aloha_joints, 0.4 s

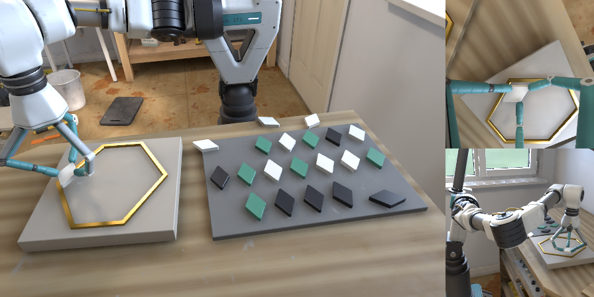R joints 141 71 -113 119 105 -96 -75, 540 -379 37, 0 -1 -100, -50 86 0, 36, tips 0 -23 166, 22 12 167, -22 12 167. Torso joints 172. Base. Camera 994 -83 458, -77 1 -63, 5 100 -5
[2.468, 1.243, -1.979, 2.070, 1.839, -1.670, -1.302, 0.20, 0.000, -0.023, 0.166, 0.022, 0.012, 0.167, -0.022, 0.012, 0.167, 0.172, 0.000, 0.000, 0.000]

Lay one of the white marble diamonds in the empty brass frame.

[2.444, 1.252, -1.986, 2.081, 1.815, -1.648, -1.302, 0.12, 0.000, -0.017, 0.163, 0.012, 0.007, 0.163, -0.013, 0.007, 0.163, 0.172, 0.000, 0.000, 0.000]
